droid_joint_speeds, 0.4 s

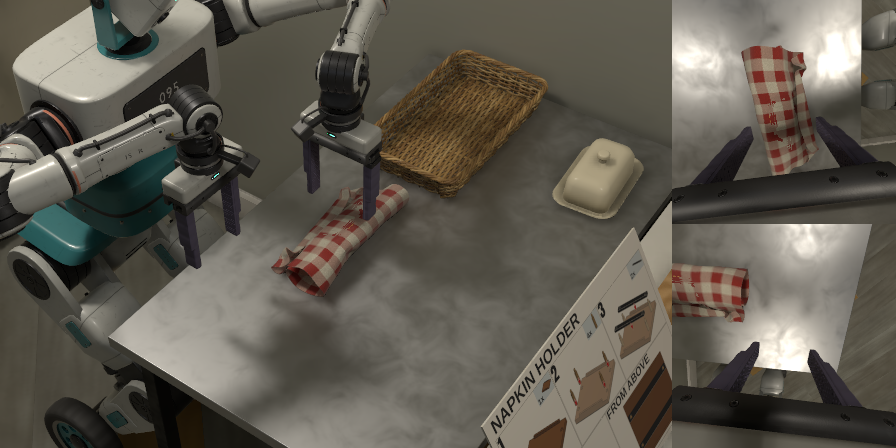R joints 127 42 -100 113 121 -93 72, 366 -161 140, 1 0 -100, -5 -100 0, 80. L joints 113 22 -96 91 112 -93 -23, 449 70 104, -1 0 -100, -100 1 1, 104. Torso joints 201. Base. Camera 1244 -1046 1355, -42 59 -69, 82 57 -1

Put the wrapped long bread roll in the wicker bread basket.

[0.00, 0.02, 0.00, -0.01, 0.01, -0.02, -0.02, 0.38, -0.01, -0.03, 0.01, -0.03, 0.00, -0.01, -0.07, 0.19, 0.000, 0.000, 0.000, 0.000]
